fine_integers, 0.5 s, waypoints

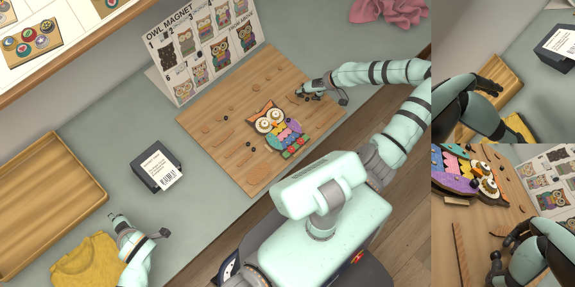R 396 -414 19, 0 0 -100, 80 59 0, 14, tips 15 21 91, 14 58 91, 5 37 62. L 401 334 190, -1 0 -100, -100 0 1, 81, tips 13 10 103, 18 -89 104, 3 -90 105. Base. Camera 76 344 1431, 27 -27 -93, -67 -74 2
39628,-41396,1935,-14122,-28019,37,1376,1458,2105,9059,1446,5801,9149,531,3681,6223,40058,33376,19048,22190,-22143,-50,8060,1273,1033,10331,1780,-8903,10426,343,-8952,10525,0,0,0

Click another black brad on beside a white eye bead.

39637,-41367,932,-14137,-28035,115,1070,1458,2405,9059,1446,5501,9149,531,3674,6156,40061,33381,19044,22185,-22138,-41,8060,1271,1031,10332,1782,-8902,10426,343,-8951,10525,1,11,-3
